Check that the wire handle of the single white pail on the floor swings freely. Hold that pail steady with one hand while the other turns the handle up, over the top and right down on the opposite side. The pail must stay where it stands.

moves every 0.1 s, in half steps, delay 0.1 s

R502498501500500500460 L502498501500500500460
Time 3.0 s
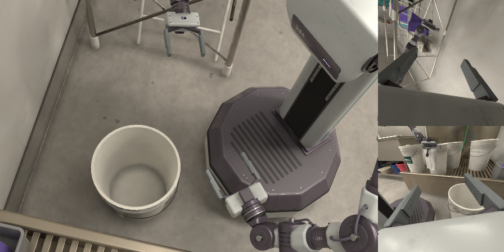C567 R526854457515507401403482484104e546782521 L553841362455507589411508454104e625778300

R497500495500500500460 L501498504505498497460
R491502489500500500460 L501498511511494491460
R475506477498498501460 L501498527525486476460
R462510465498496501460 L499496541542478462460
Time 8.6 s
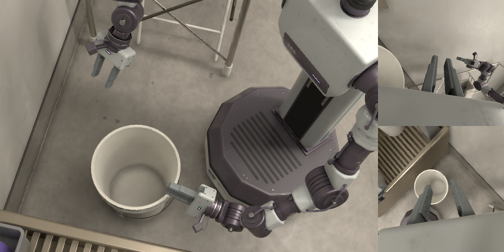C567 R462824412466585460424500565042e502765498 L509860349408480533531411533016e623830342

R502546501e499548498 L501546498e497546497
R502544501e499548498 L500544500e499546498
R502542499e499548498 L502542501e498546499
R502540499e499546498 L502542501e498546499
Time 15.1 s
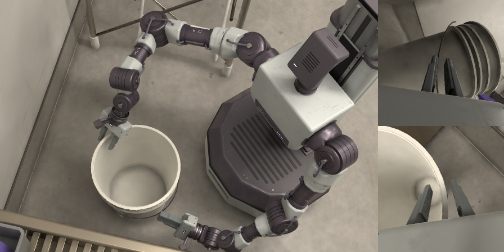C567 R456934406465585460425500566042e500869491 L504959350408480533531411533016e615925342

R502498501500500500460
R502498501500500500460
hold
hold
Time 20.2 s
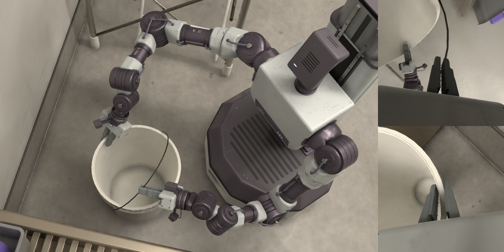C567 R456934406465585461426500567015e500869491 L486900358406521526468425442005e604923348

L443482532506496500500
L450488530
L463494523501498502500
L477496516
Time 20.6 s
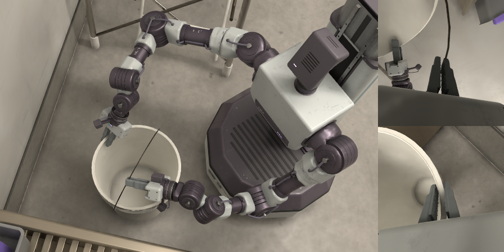C567 R456934406465585460426500567015e500869491 L475897364405521524468428438005e594920354

L489498509
hold
hold
hold
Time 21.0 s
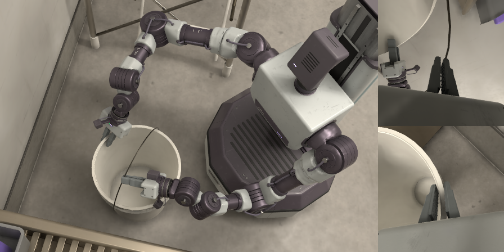C567 R456934406465585460426500567015e500869491 L473897365405521523469428437005e592919357

R502496499500498500527
hold
hold
hold
hold
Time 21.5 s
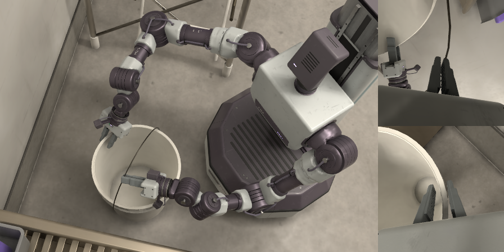C567 R456934405465585460425501566031e500869491 L473897365405520524469428437005e592919357

hold
R502496501
R504484501
R507466504500498500500
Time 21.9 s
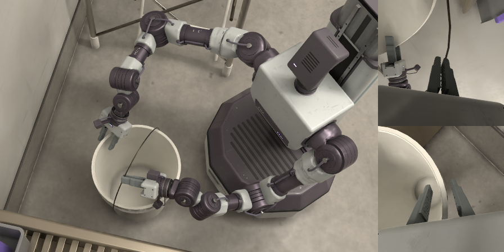C567 R456934406466585460425501566042e500869491 L473897365405520524469428437005e592919357

R513438512500496500500
R524416519498494499500
R549414524494484500500
R572424524490474499500
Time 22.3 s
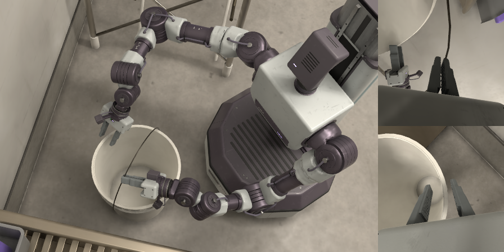C567 R458924407466585459424501564042e500864494 L473897365405520524469428437005e592919357

R587432516488468497500
R590428504488470497486
R591426494491476495500
R590426489490480497500
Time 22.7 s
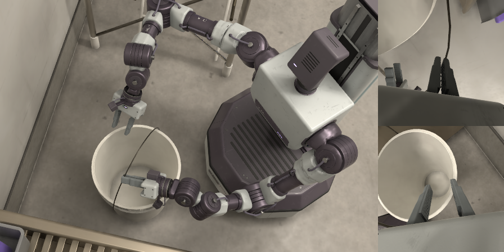C567 R473910411475582448414505550041e504857505 L473897365405520524469428437005e592919357

R590424483492482498500
R586426480492482498500
R578436474495484496500e488472484
R567456469495486496500e486472482
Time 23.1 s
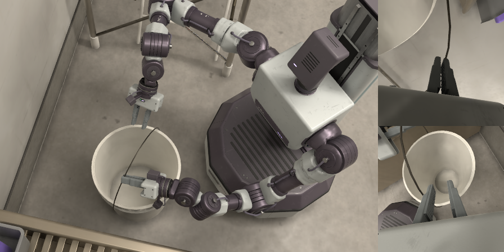C567 R489896408482579441408508539028e505852507 L473897365405520524469428437005e592919356

R542492460e483488472
R516528457
R497544460
R494538467
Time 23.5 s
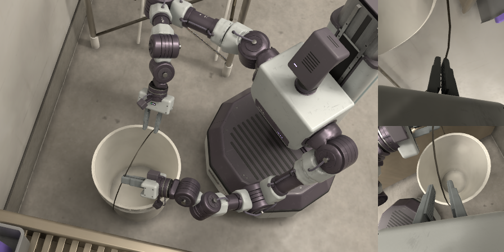C567 R498894401487578439406511533028e502850503 L473897365405520524469428437005e592919357

R498524479
R499514487500500500472
hold
hold
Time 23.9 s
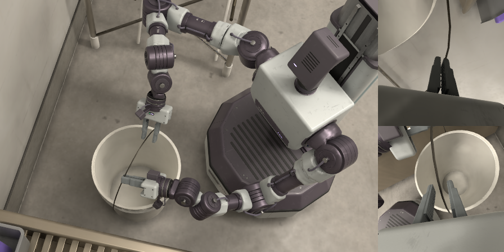C567 R497900397487578439406511533028e500854498 L473897365405520524469428437005e592919357

hold
hold
hold
hold
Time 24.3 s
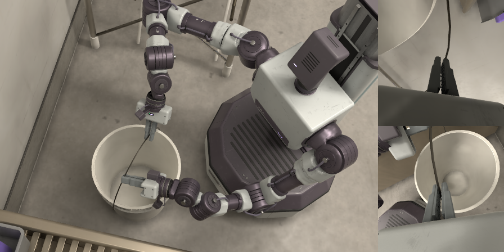C567 R496900397487578439406511533005e500854498 L473897365405520524469428438005e592919357

hold
R502496499500500500500
hold
hold
hold
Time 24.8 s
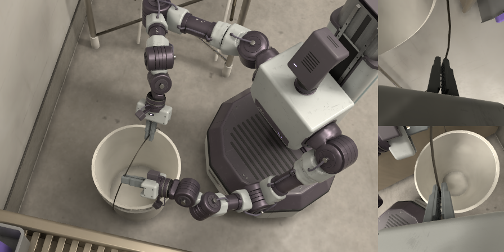C567 R496900397487578439406510533004e500854498 L473897365405520524469428438005e592919356

hold
R500494500
hold
hold
L504500499498500499516
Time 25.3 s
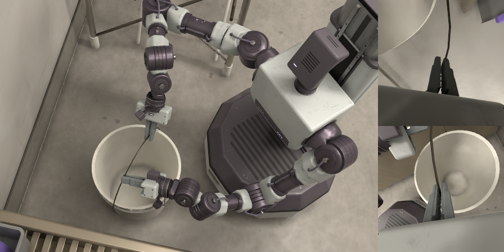C567 R496900397488578439406511533004e500854498 L473897365405520524469428437005e592919357

hold
hold
L501496498
hold
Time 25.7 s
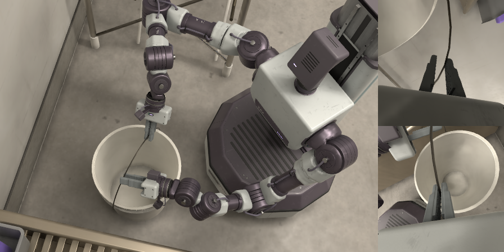C567 R496900396488578439406511533004e500854498 L473897365405521524469428438022e592919356

L500496500499500502500
L504496499
L513496497
L524492494
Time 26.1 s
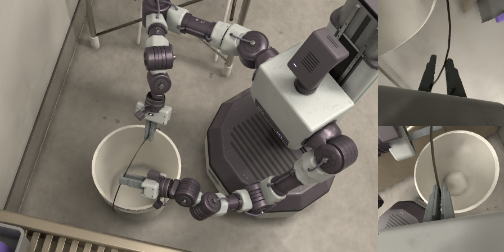C567 R496900396488578439406511533004e500854498 L473897365405520524469428438022e592919356

L545488487
L563486482498500499500
L565498481485504500500
L555512482473510501500
